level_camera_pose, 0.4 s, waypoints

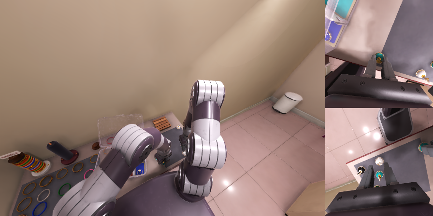R 156 692 327, 3 99 -13, -97 -1 -25, 30. L 4 733 261, -1 100 0, 81 1 59, 19. Base. Camera 1617, 0 70 72, 100 0 0
R539673332503599487403499475030 L501683315499600500581501559019 B500500500

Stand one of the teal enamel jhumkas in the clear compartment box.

L500675315499600500582501557000
